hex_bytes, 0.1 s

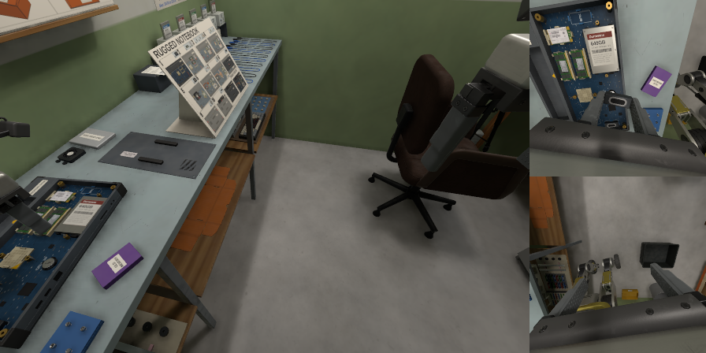R 257 171 193, 0 100 0, 100 0 2, 110. L -408 330 209, 0 100 0, 90 0 -44, 45. Base. Camera 1311, 0 73 69, 100 0 0

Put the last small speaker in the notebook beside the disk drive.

80080080080080080000082E7DB80E8008007E4AE8800800800
